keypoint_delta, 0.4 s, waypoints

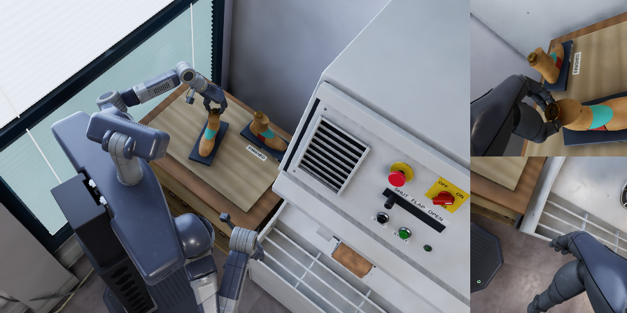R 93 1428 441, -34 91 -25, 73 42 53, 96, tips 15 -12 123, 21 106 124, 4 106 125, -13 107 122, -28 104 102. L -2 1497 1089, 1 100 1, -100 1 7, 22, tips 18 -28 124, 23 -68 125, 6 -63 125, -10 -40 58, -21 -40 53. Base. Camera 1666, 5 86 50, 100 -6 0

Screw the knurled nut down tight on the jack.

R500500499 L501500498515500505482500491t499471489i498517495m500512494r499499499l500499499 B500500500
